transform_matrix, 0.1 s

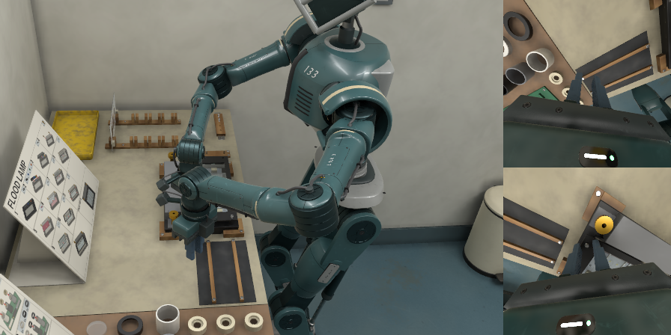R 415 90 72, -1 1 -100, 66 -75 -1, 22. L 414 305 139, 1 0 -100, -67 -74 0, 19. Base. Camera 461 1297 1124, -14 -80 -59, -99 12 7
right matrix: 0.750 0.661 -0.007 0.415 0.661 -0.750 0.014 0.090 0.004 -0.015 -1.000 0.072; gripper: 0.022
left matrix: 0.745 -0.667 0.009 0.414 -0.667 -0.745 -0.002 0.305 0.008 -0.004 -1.000 0.139; gripper: 0.019
base: 0.000 0.000 0.000

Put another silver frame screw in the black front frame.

right matrix: 0.767 0.641 -0.006 0.411 0.641 -0.767 0.014 0.067 0.004 -0.015 -1.000 0.092
